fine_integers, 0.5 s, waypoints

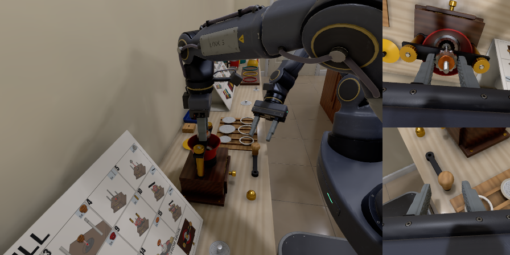R 358 -133 870, 31 70 -64, 91 -40 0, 50. L 516 40 979, 0 0 -100, -10 99 0, 37. Base. Camera 394 531 1285, 26 -83 -50, -96 -25 -9
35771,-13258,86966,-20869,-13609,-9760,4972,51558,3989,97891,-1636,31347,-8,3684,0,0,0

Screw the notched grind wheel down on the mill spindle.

35762,-13277,86949,-20864,-13605,-9764,4972,51552,3993,97870,-3485,31209,18,5184,-9,0,0
